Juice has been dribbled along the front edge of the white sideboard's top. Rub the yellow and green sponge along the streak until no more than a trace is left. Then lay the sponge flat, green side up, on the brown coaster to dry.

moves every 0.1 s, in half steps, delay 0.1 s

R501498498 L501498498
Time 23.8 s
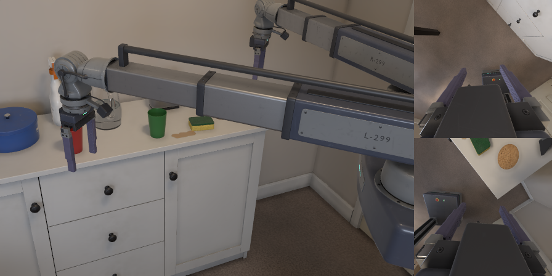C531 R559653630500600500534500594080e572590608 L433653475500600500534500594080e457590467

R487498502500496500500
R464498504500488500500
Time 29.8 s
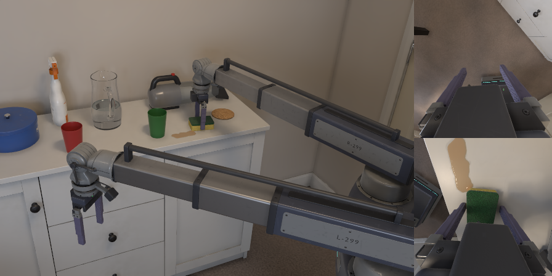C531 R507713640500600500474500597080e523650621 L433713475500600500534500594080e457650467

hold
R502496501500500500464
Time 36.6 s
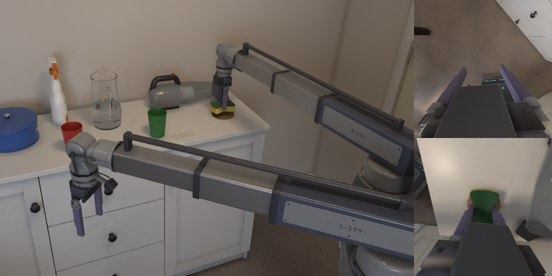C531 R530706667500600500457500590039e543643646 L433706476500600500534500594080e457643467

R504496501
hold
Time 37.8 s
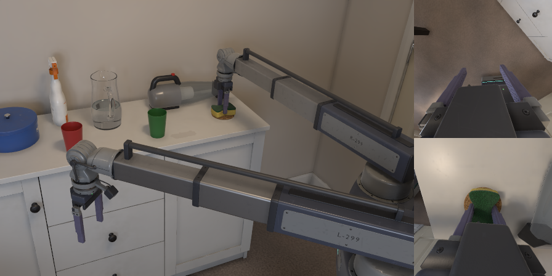C531 R531711668500600500457500590040e544648646 L433711475500600500534500594080e457648467

hold
hold
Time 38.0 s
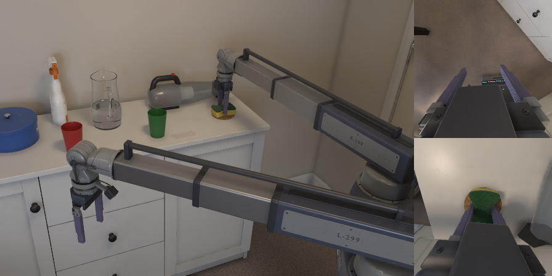C531 R531711668500600500457500590040e544649646 L433711475500600500534500594080e457649467

R501498498500500500540
hold
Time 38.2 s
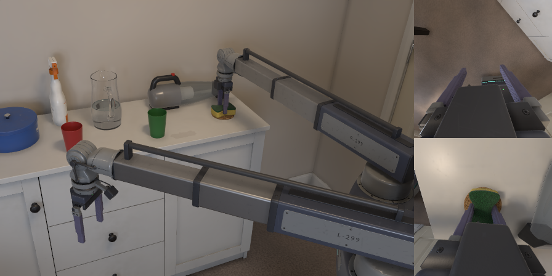C531 R531711668500600500457500590040e544649646 L433711475500600500534500594080e457649467

hold
hold
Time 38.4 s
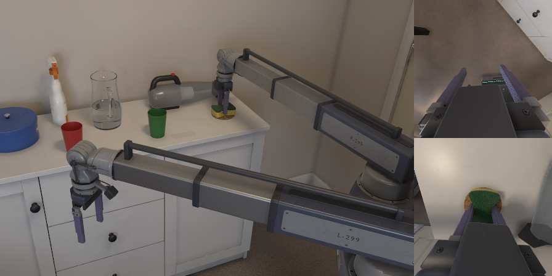C531 R531712668500600500457500590040e544649646 L433711475500600500534500594080e457649467

hold
hold
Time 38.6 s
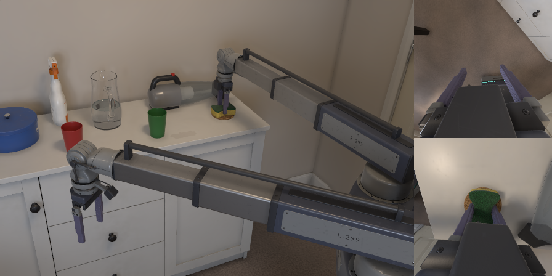C531 R531712668500600500457500590040e544649646 L433711475500600500534500594080e457649467

hold
hold
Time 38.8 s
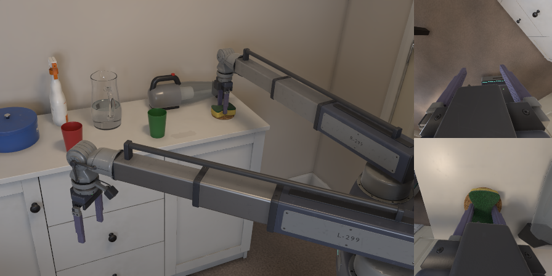C531 R531712668500600500457500590048e544649646 L433711475500600500534500594080e457649467

hold
hold
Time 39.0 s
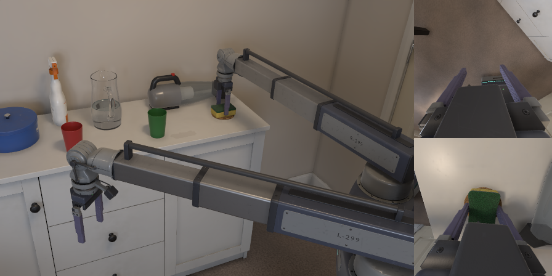C531 R531712668500600500457500590071e544649646 L433711475500600500534500594080e457649467

hold
hold
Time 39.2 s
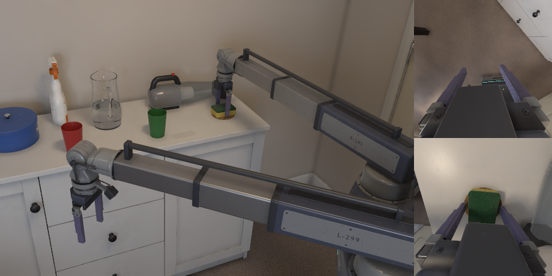C531 R531712668500600500457500590080e544649646 L433711475500600500534500594080e457649467

hold
hold
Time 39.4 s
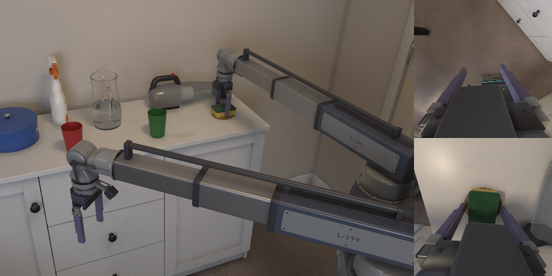C531 R531712668500600500457500590080e544649646 L433711475500600500534500594080e457649467

hold
hold
